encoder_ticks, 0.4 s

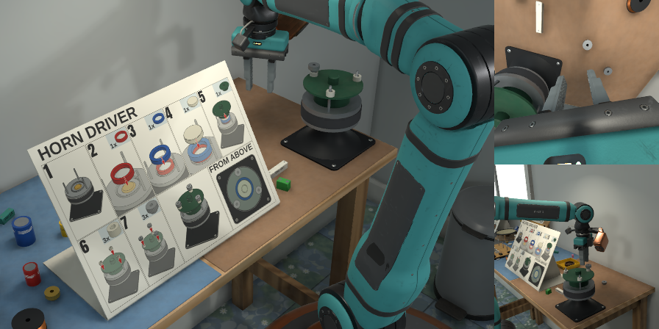R joints 9 -18 117 0 81 43, 468 -64 149, -1 0 -100, 79 61 -1, 35. Base. Camera -501 712 818, 65 -50 -58, -61 -79 0
2149,1849,3381,2046,2965,2541,35,0,0,2048

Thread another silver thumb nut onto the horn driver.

2092,1880,3484,2048,2828,2135,35,0,0,2048
